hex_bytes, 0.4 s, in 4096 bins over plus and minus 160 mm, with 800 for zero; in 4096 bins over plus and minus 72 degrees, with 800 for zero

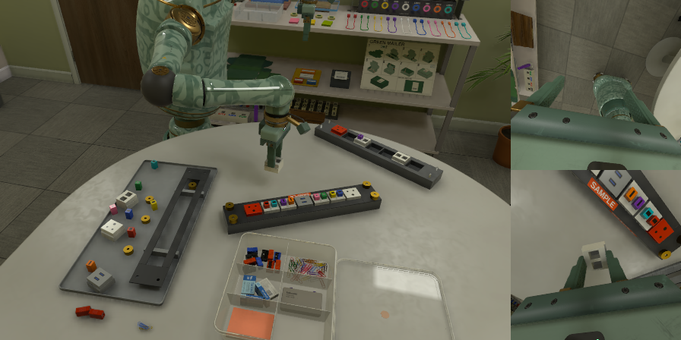R 60 653 911, -1 100 -1, -40 -1 -91, 36. L 217 530 1632, 0 100 0, -19 0 -98, 110. Base. Camera 763, 1 61 80, 100 -1 0

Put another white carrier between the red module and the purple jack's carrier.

A713207F37FF7F88D4C32800800800800800800000800800800
